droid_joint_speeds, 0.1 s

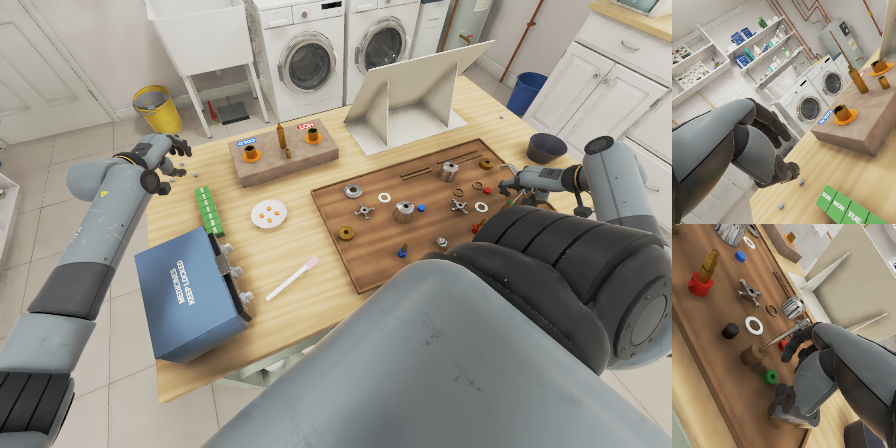R joints -38 40 55 78 90 -68 -77, 145 -743 37, 9 -16 -98, 99 15 7, 17, tips 17 23 108, 26 70 109, 6 44 75, -13 40 67. L joints 50 14 -42 65 48 -29 -5, 744 -79 148, 33 -33 -88, -62 63 -47, 32, tips 17 -23 124, 26 -71 125, 6 -71 124, -15 -71 121. Torso joints 772. Base. Head -40 57. Camera 104 -46 634, 42 -36 -83, -65 -76 0

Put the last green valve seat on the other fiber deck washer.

[0.16, -0.04, -0.12, -0.25, -0.05, 0.09, -0.20, 0.82, 0.000, 0.000, 0.000, 0.000, 0.000, 0.000, 0.000, 0.000, 0.000, 0.000, 0.000, 0.000, 0.00, 0.00, 0.00, -0.01, 0.00, 0.00, 0.00, 0.67, 0.000, 0.000, 0.000, 0.000, 0.000, 0.000, 0.000, 0.000, 0.000, 0.000, 0.000, 0.000, 0.001, 0.000, 0.000, 0.00, 0.00, 0.00]
